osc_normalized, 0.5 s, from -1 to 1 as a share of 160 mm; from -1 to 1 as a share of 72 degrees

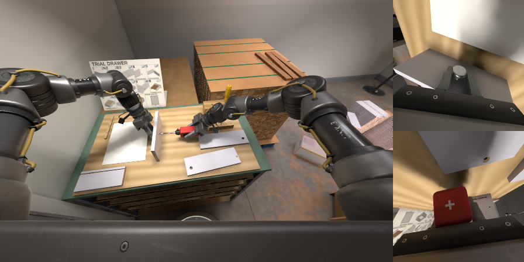R 556 52 943, -8 76 -64, -99 -12 -2, 42. L 536 230 959, -25 -33 -91, 95 9 -29, 29. Base. Head 0 52. Camera 126 0 1512, 61 0 -79, 0 -100 0

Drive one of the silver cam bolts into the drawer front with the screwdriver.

[0.014, -0.134, 0.006, 0.000, 0.000, 0.000, 0.42, 0.000, 0.004, 0.000, -0.002, -0.001, 0.000, 0.20, 0.000, 0.000, 0.000, 0.000, 0.000]
